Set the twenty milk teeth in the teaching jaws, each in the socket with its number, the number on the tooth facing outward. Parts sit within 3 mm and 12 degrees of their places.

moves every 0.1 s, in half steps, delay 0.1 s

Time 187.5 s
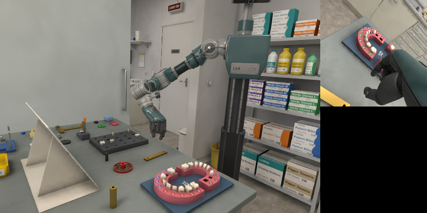C512 R501577476500600501565501424014t516526625i515568626m506543574r490540566l478539560e508521568

R428436578500574500500e514448605
R421450585500576500500
R412464594500578500500
R405484603500578500500
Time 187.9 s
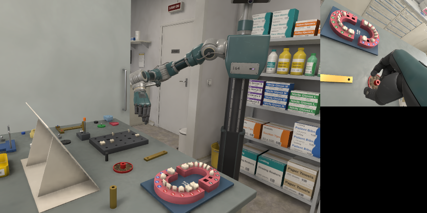C512 R481565496500600500509500400014t516526625i515568626m506543574r490540566l478539560e514514589

R402500609500576500500
R402518609501570499500
R403534605501566499500
R406548602501562499500e531518515
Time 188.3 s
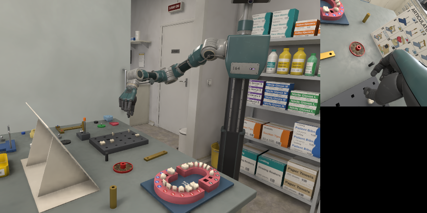C512 R461569518501600500461500408014t516526625i515568626m506543574r490540566l478539560e525519598

R409560599501558501500
R414572595501554501500
R421582588500552500500
R441584569501544499500
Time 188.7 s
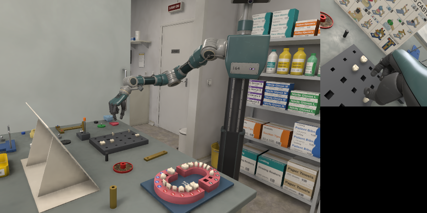C512 R444583538501600500429500429014t516526625i515568626m506543574r490540566l478539560e529523598

R463580546503532500500
R482562522501518501500
R496544507
R501522499501502501500
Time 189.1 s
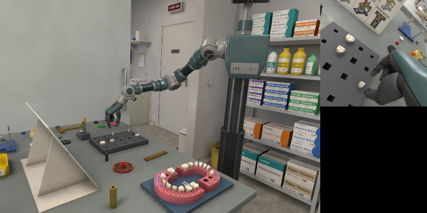C512 R440594542501600500422501438014t516526625i515568626m506543574r490540566l478539560e530528594

hold
hold
R504500499
hold
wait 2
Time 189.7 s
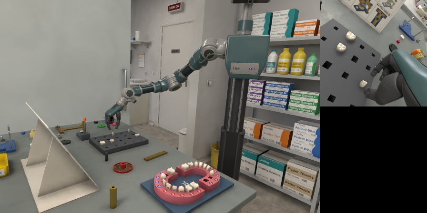C512 R440595542501600501421501438014t516526625i515568626m506543574r490540566l478539560e530528593

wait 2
R503514497
R503530497501498499500
R504536499
R503530500
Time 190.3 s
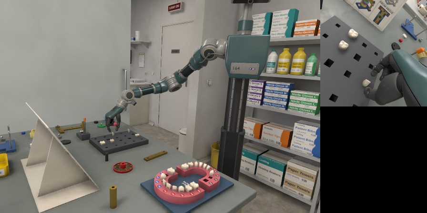C512 R440600542501600501422502437014t516526625i515568626m506543574r490540566l478539560e529530591

R503524500
R501514499
R503506500
hold
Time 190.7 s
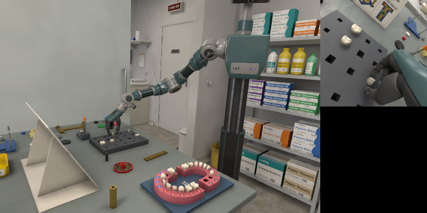C512 R440604542501600501422502437014t515526625i515568626m506543574r490540566l478539560e529531590

Rt499500500
hold
Rt499504500i499497500
Rt500506500i500495500
Ri500494500
Rt500506500i501494500
Rt500505500i501494500
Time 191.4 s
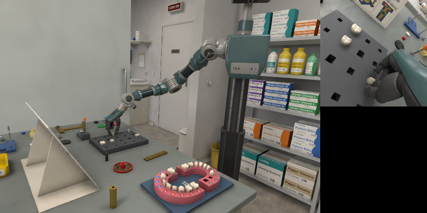C512 R440604542501600501422502437007t515532625i515564626m506543574r490540566l478539560e529531590

Rt500505500i501493500
Rt500505500i501493500
Rt500502499i500496499
R504502499t501506497i501493497m500500499r500501499l500500499
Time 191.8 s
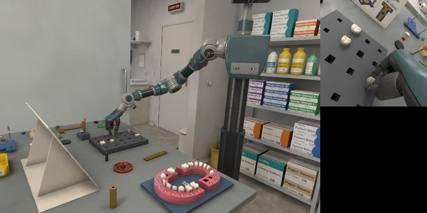C512 R440604542501600501422501437001t515535625i516560627m506543574r490540566l478539560e529531590

Rt501510496i501490496m500500497r500500497l501500497
R504498499
R504486499m500500497r500500497l501501497
R503468500m500500497r500500497l501501497
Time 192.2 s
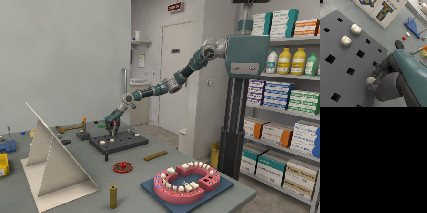C512 R441603542501600501422502437000t515536624i516559626m506543572r490540563l479539557e529531590

R503442500m500500497r500500497
R510428493500496500500
R546442462500478500500m500500497r500500497l500500498
R586466428500456500500
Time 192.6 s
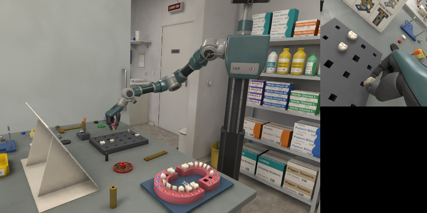C512 R444591539501600501426502433001t515536624i516559626m506544569r490540560l479540554e530527595

R609484409500438500500
R613492404500428500500m500500497r500501498l500501498
R613496404500426500500
R612496406500426500500
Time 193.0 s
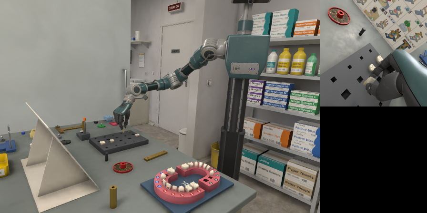C512 R463589522500600502459502409001t515536624i516559626m506544566r490540558l479540552e530525597

R612494406500426500500m500501498r499501499l500501499
R613494404497426500500
R612494403499426499500
R612492406499428499500m500500499r500501499
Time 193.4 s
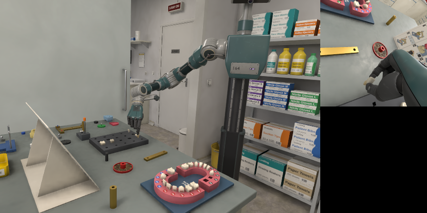C512 R486588503500600501510501401001t515536624i516559626m506545564r490541557l478541551e524525591

R609492406500430500500
R610492407499430499500
R609492406499430499500
R610492404497430500500
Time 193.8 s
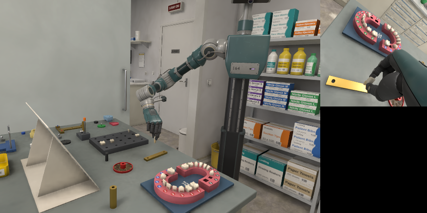C512 R511587481500600501562501422001t515536624i516559626m506545563r490542556l478542551e515527574

R610490404497430500500
R610490407500432500500
R609492409500432500500
R610492407499432499500
